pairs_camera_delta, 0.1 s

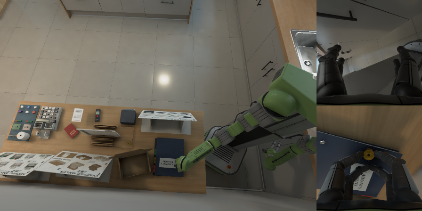R 163 456 1299, 0 37 93, 22 91 -36, 20, tips 19 -18 146, 18 17 146, -18 6 143, -18 -6 143. L 978 357 1472, 54 -36 76, -33 74 59, 126, tips 19 74 147, 18 -74 146, -18 -74 147, -18 74 147. Base. Camera 2199, 0 -36 -93

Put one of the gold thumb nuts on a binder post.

R: position x=+1 y=-7 z=+3 rotation rx=-0.3 ry=+11.7 rz=+28.7 grip=-15 thumb thumb_x=+1 thumb_y=+11 thumb_z=-4 index index_x=-1 index_y=-17 index_z=-6 middle middle_x=+0 middle_y=-5 middle_z=-2 ring ring_x=+0 ring_y=+4 ring_z=-2 | L: position x=+0 y=+0 z=+0 rotation rx=+0.0 ry=+0.0 rz=+0.0 thumb thumb_x=+0 thumb_y=+0 thumb_z=+0 index index_x=+0 index_y=+0 index_z=+0 middle middle_x=+0 middle_y=+0 middle_z=+0 ring ring_x=+0 ring_y=+0 ring_z=+0 | base forward=+0 left=+0 turn_left=+0.0
